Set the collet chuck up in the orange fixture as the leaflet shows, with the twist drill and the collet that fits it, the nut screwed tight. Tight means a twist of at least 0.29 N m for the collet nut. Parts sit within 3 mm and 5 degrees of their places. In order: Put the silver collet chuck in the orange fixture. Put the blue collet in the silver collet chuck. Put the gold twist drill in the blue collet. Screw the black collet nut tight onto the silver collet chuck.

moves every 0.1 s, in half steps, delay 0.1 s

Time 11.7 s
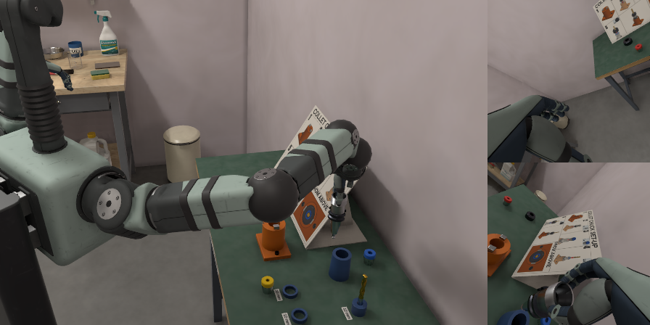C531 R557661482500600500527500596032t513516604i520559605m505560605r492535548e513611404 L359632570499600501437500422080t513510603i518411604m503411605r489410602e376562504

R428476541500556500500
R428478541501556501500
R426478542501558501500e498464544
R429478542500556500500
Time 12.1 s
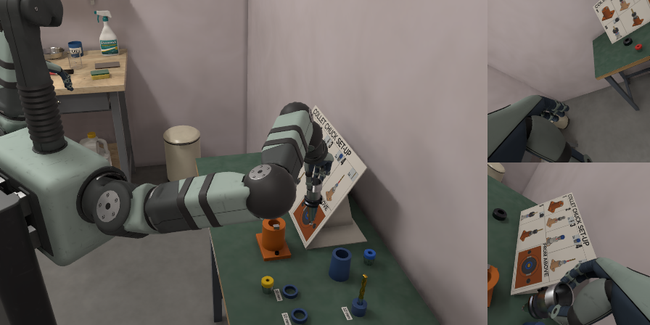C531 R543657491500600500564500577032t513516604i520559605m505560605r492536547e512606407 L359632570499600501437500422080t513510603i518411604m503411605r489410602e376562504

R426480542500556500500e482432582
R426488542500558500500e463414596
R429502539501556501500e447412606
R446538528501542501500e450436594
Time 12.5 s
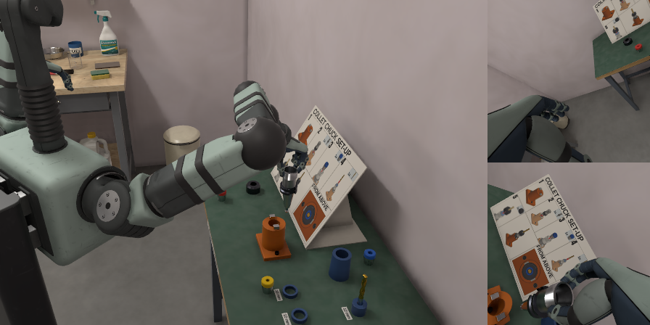C531 R530656499500600500587500549032t513516604i520559605m505560605r492536547e508595420 L359632570499600501437500422080t513510603i518411604m503411605r489410602e376562504

R466574517500528500500e473476580
R486592506500514500500e500514562
R499590499
R501572496
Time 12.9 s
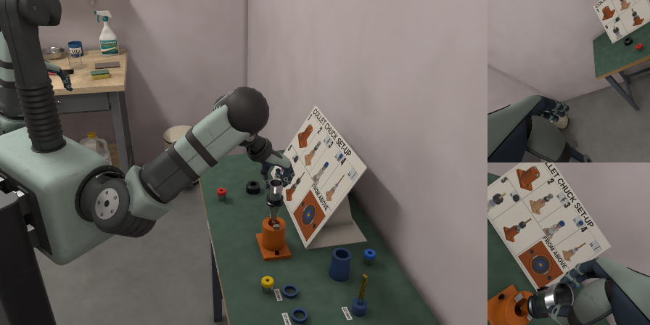C531 R524675503500600500594500533032t513516604i520559605m505560605r492536547e504590440 L359632571500600500437500422080t513510603i518411604m503411605r489410602e376562504

R499546496
R497520497
R496502499
hold
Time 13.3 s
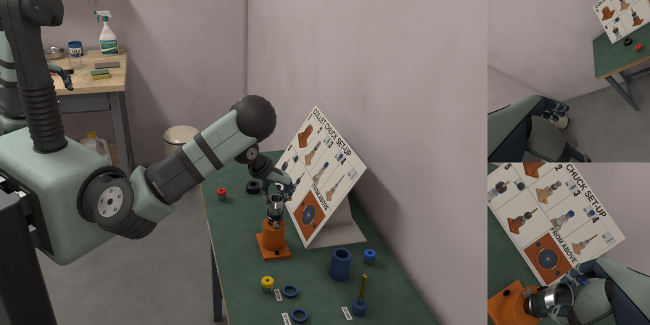C531 R524682502500600500594500533032t513516604i520559605m505560605r492536547e505593442 L359632570499600501437500422080t513510603i518411604m503411605r489410602e376562504

hold
hold
hold
R499496496
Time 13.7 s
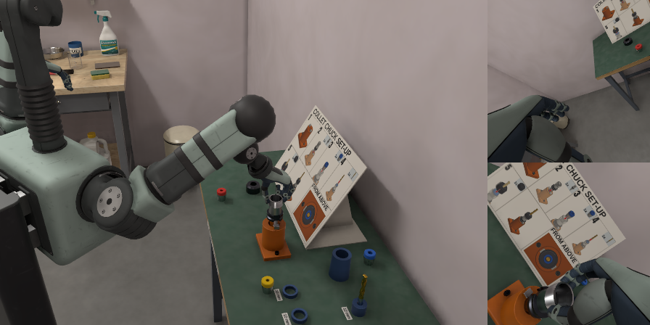C531 R524682503500600500594500533032t513516604i520559605m505560605r492536547e505593442 L359632570499600500437500422080t513510603i518411604m503411605r489410602e376562504

hold
hold
R499494499501502499500
hold
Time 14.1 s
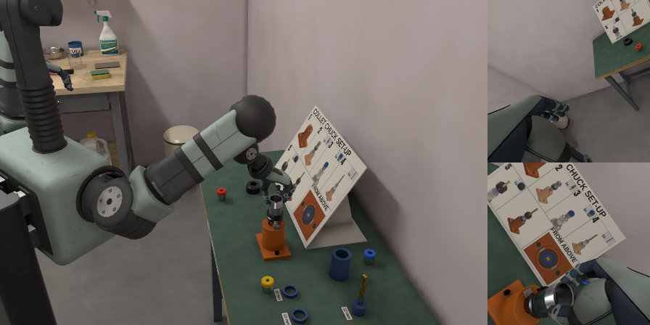C531 R524682502500600500594500533032t513516604i520559605m505560605r492536547e505593442 L359632570499600500437500422080t513510603i518411604m503411605r489410602e376562504

R499496499500500500500
R499500499
R496504501
R494508503497500500500
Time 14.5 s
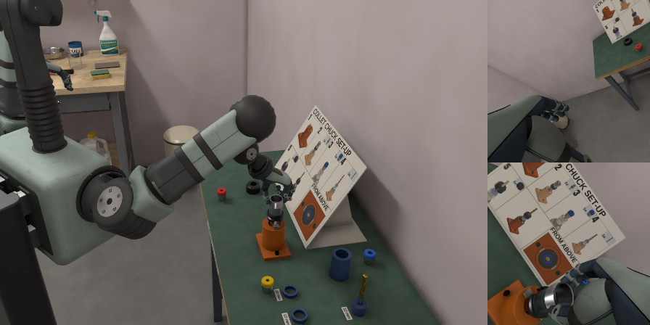C531 R524682502500600500595500533032t513516604i520559605m505560605r492536547e505594442 L359632570499600500437500422080t513510603i518411604m503411605r489410602e376562504

R496510501
R499510499500500500500
R497510497
R499508496
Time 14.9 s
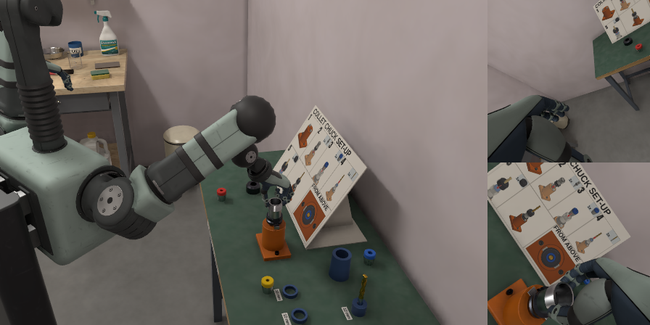C531 R523686503499600499595501533032t513516604i520559605m505560605r492536547e506595445 L359632570499600500437500422080t513510603i518411604m503411605r489410602e376562504

R499506496
R499504499
R497504500
R497504497
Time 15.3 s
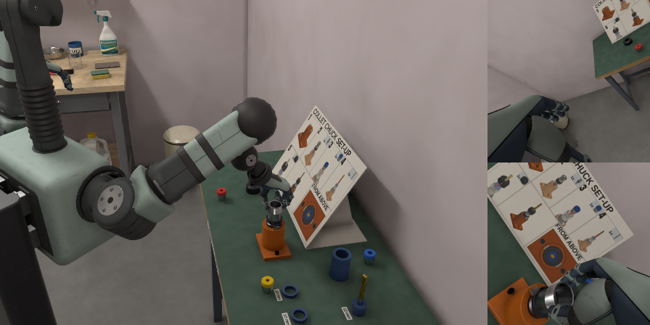C531 R523687503500600499595501533032t513516604i520559605m505560605r492536547e506596445 L359632570499600501437500422080t513510603i518411604m503411605r489410602e376562504

R497504497
hold
hold
R499496499500500500500
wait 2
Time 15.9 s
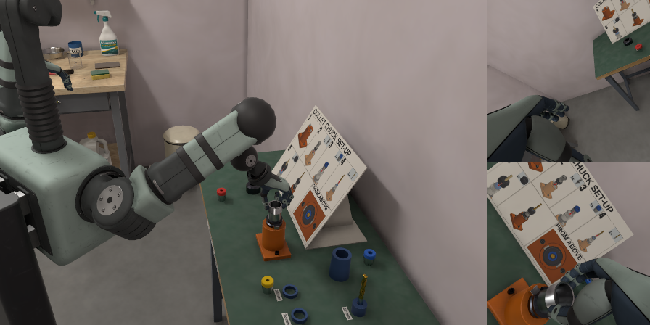C531 R523687503500600499595500533032t513516604i520559605m505560605r492536547e506596445 L359632570500600500437500422080t513510603i518411604m503411605r489410602e376562504

hold
R499496499t504531489i498484495r500501500
hold
hold
hold
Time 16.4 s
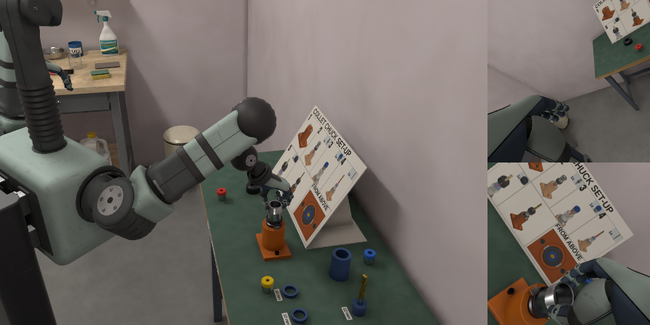C531 R523687503500600499595500533032t514516604i520559605m505560605r492537547e506596445 L359632570499600500437500422080t513510603i518411604m503411605r489410602e376562504

hold
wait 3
R499500499500498500500t502526493i498487497m500487496
R497506497t501510498i499495499m500495498
R497506497500498500500t500499500i500501500m500501500
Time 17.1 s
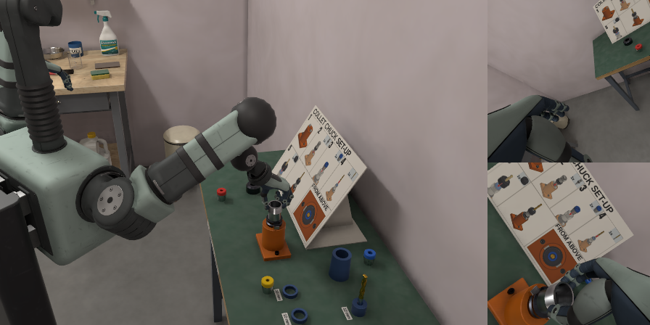C531 R523687503500600499594500533032t514515604i520560605m505560605r492537547e506596445 L359632570500600501437500422080t513510603i518411604m503411605r489410602e376562504

R497502497500496500500
R499480496
R503456494t500499500i500501500m500501500
R523444480500490500500t500498500i500502500m500502500
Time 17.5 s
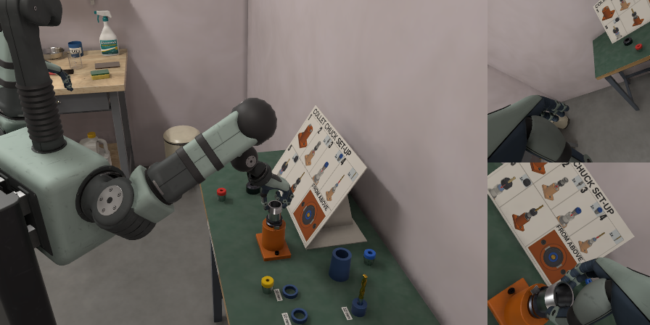C531 R524685503500600500594500535036t514513605i520561605m505562606r492537547e505594442 L359632570499600500437500422080t513510603i518411604m503411605r489410602e376562504

R545452464500480500500t500495500i500506500m500506500r500499502
R567486451500474500500t499494500i500509500m500508500r500499504
R582520447500472500500t499495500i500508500m500507500r500499504
R591538453500470500500r500499505
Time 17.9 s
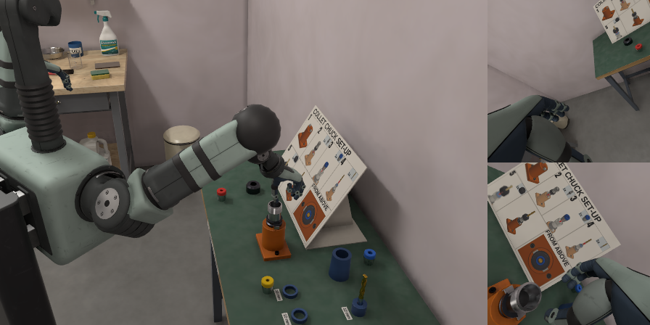C531 R532678497500600500589500546045t513509605i520567605m505567606r492536549e508595428 L358632570500600500437500422080t513510603i518411604m503411605r489410602e376562504

R594538464500472500500r500499504e526564435
R595534474500474500500r500499504e519554462
R598530479500474500500r500499502
R598526485500476497500
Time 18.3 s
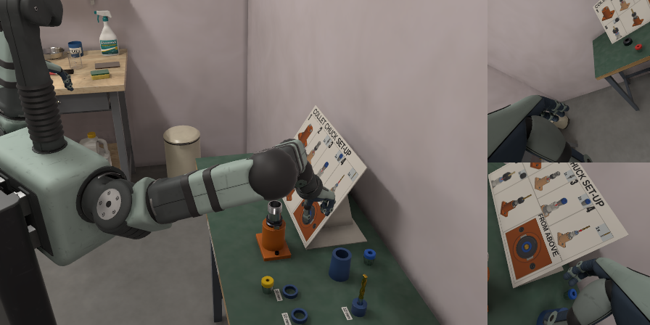C531 R553686489499600500577501563052t513507605i520571605m505571606r492534554e514607414 L359632570499600501437500422080t513510603i518411604m503411605r489410602e376562504

R599526489500478497500
R599528495501478499500
R598530496501480499500
R585546498501484499500
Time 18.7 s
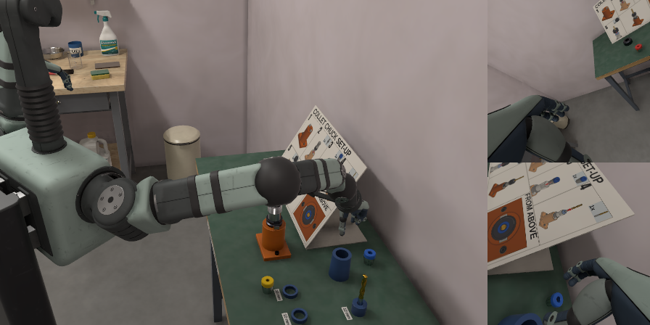C531 R575693486499600500565500576052t513506605i520571605m505571606r492534555e517614420 L359632570500600501437500422080t513510603i518411604m503411605r489410602e376562504

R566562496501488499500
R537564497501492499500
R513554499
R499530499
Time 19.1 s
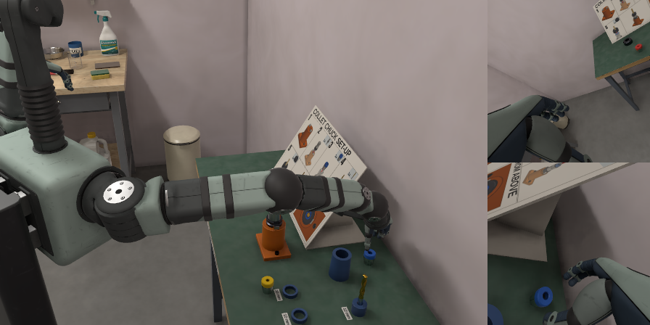C531 R589705486499600500557500582052t513506605i520571605m505571606r492534555e519628432 L359632570499600501437500422080t513510603i518411604m503411605r489410602e376562504

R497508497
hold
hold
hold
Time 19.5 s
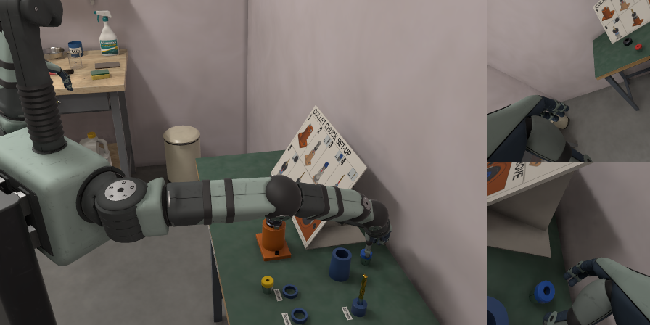C531 R590709486500600501557500582052t513506605i520571605m505571606r492534555e519632433 L359632570499600501437500422080t513510603i518411604m503411605r489410602e376562504

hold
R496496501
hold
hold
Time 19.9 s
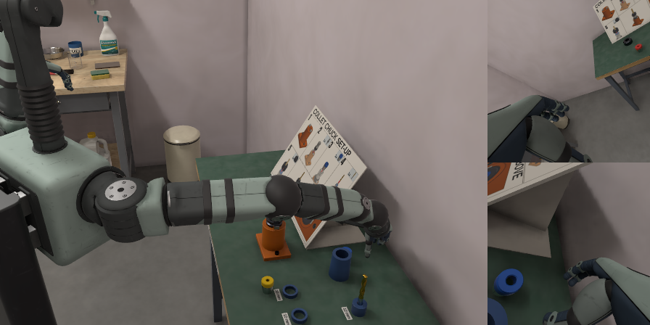C531 R590709486500600501557500582052t513506605i520571605m505571606r492534555e519632433 L359632570499600501437500422080t513510603i518411604m503411605r489410602e376562504

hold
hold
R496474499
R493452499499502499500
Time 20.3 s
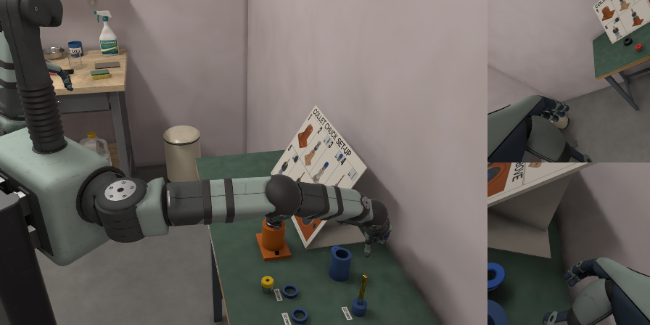C531 R589709486500600501557500582052t513506605i520571605m505571606r492534555e519632433 L359632570499600501437500422080t513510603i518411604m503411605r489410602e376562504

R476442504494514494500
R450448510489526489500
R429470514483536483500e489436489
R418498514479542481500
